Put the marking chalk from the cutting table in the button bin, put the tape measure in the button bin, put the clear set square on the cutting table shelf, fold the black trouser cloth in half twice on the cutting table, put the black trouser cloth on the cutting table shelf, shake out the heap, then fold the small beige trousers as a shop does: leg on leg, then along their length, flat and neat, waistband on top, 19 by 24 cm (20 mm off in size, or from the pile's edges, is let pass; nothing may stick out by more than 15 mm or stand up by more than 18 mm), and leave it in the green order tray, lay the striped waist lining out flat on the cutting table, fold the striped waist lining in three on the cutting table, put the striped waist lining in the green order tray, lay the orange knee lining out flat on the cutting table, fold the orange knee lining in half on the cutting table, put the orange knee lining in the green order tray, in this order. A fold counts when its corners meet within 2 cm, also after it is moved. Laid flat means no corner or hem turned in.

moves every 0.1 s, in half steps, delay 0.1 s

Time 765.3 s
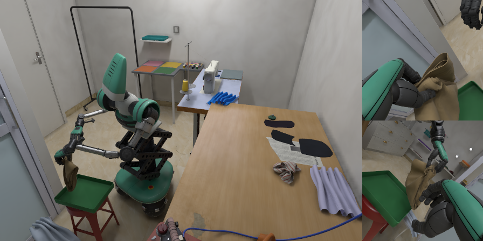C530 R301754598504590457509456410042t515519624i521575626m504575625r488576622l472578609e352723700 L302745538488599505592513462003t527466625i519444627m505451626r488455620l472451609e410722529

L500500500500516500500
L498500500500516500500
L498502500498516498500
L498502498498516498500
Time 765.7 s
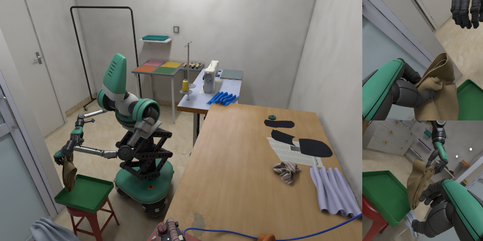C530 R301754598504590457509456410042t515519624i521575626m504575625r488576622l472578609e352723700 L302746538489599505587513452003t527466625i519444627m505451626r488455620l472451609e408721529

L498500498500516500500
L500500500500514500500
L500502500498514498500
L498502500498516498500
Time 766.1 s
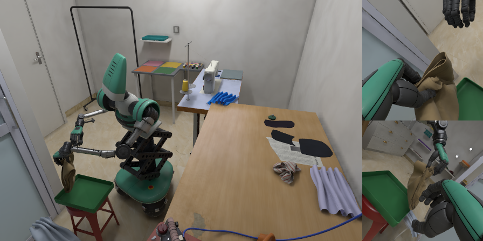C530 R301754598504590457509456410042t515519624i521575626m504575625r488576622l472578609e352723700 L301746537490599506581512443003t527466625i519444627m505451626r488455620l472451609e405719529

L498500498500516498500
L498500498500516498500
L500500500498516498500t492467486
L500500500498516500500
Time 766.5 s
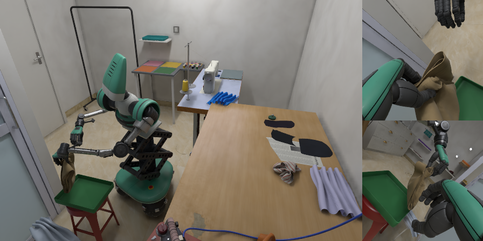C530 R301754598504590457509456410042t515519624i521575626m504575625r488576622l472578609e352723700 L301747537492599506574510433003t528466625i519444627m505451626r488455620l472451609e401716529

L498502500500516500500
L498502500500516498500e484476498
L498500500498514498500
L498500498498514498500e484474498
